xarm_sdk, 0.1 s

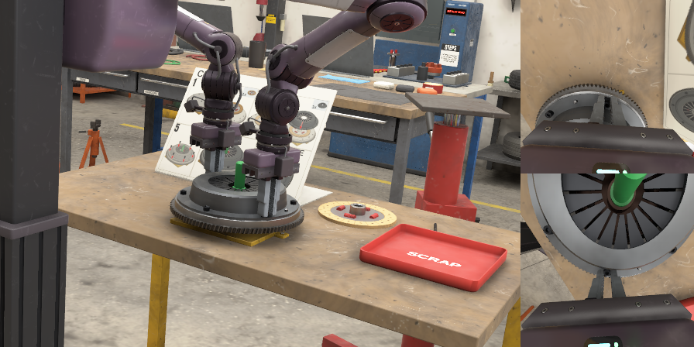R 353 -202 870, 0 0 -100, 96 -26 0, 12. L 469 12 871, 0 1 -100, 96 -27 0, 10. Base. Camera -870 -909 1296, 83 50 -24, 53 -84 9
right.set_servo_cartesian([353.1, -202.5, 869.9, 179.9, -0.1, 74.8])
right.set_gripper_position(92)
left.set_servo_cartesian([469.3, 11.6, 871.0, -179.9, -0.4, 74.4])
left.set_gripper_position(80)
base.move(0.0, 0.0, 0.0)

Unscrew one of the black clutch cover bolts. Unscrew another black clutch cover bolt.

right.set_servo_cartesian([356.0, -202.7, 870.2, 180.0, -0.1, 96.5])
right.set_gripper_position(208)
left.set_servo_cartesian([467.7, 10.1, 870.3, -179.9, 0.0, 96.3])
left.set_gripper_position(157)
base.move(0.1, 0.0, 0.0)
